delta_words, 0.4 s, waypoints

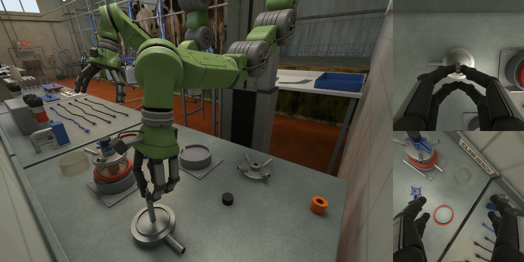R -341 151 633, -28 91 -29, -96 -28 5, 122, tips 18 -69 147, 18 69 147, -18 69 147, -18 -69 147. L -101 284 299, -14 98 -15, -74 0 67, 3, tips 18 9 146, 18 -10 146, -18 -5 145, -18 5 145. Base. Camera 383, -2 44 90, 100 4 0

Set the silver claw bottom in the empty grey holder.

R right 0 close 1t500500500i500500500m500500500r500500500 L right 3 up 38 away 15 cw 11 close 3t500472482i500540472m500535474r500465474 B500500500
